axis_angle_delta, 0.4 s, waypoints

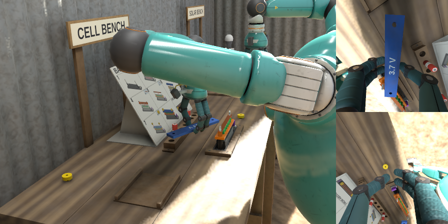R 379 -342 1044, 0 0 -100, -99 11 0, 8, tips 0 -13 146, 12 12 147, -12 12 147. L 386 86 954, 1 0 -100, 96 -27 1, 27, tips 0 23 145, 12 -21 147, -12 -21 146. Base. Camera -141 905 1322, 58 -76 -31, -80 -59 -4

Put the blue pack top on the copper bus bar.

right position: 0.0 0.0 0.0; gripper: 0.8; thumb: 0.0 -0.1 0.0; index: 0.0 0.0 0.0; middle: 0.0 -0.1 0.0
left position: 0.7 -11.5 -0.1; rotation: -0.01 0.01 1.00 24.7; gripper: 1.2; thumb: 0.0 -1.5 -0.5; index: 0.0 1.2 -0.3; middle: 0.0 1.2 -0.4
base: 0.0 0.0 0.0
